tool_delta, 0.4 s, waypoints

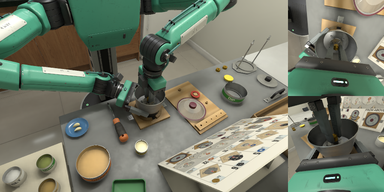R 47 496 415, 94 26 -23, -24 0 -97, 106. L 47 459 414, 0 100 0, 49 0 -87, 17. Base. Camera 550, 4 74 67, 100 -6 0

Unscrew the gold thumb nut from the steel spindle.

R497499500500499500490 L501499500500500401483 B500500500
